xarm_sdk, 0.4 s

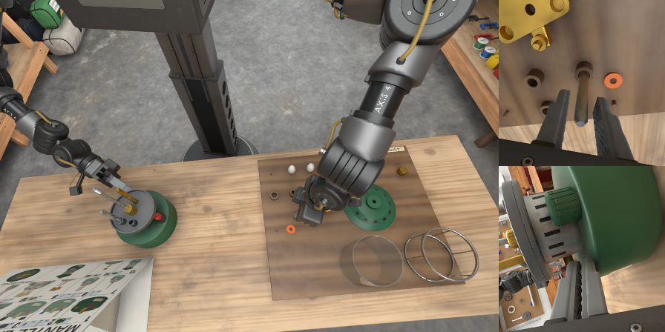R 474 -19 85, 35 89 -30, -11 -28 -95, 3. L 450 476 88, -3 -20 -98, 99 -15 0, 26. Base. Camera 651 413 735, -43 -13 -89, -17 98 -6
right.set_servo_cartesian([474.3, -19.0, 84.9, -107.3, 0.2, -21.5])
right.set_gripper_position(24)
left.set_servo_cartesian([449.8, 475.6, 88.5, -179.9, 11.9, 81.1])
left.set_gripper_position(200)
base.move(0.0, 0.0, 0.0)

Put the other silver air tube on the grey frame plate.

right.set_servo_cartesian([474.3, -20.2, 81.7, -107.8, 0.3, -21.6])
right.set_gripper_position(54)
left.set_servo_cartesian([450.7, 475.4, 88.3, -179.9, 11.9, 81.1])
left.set_gripper_position(0)
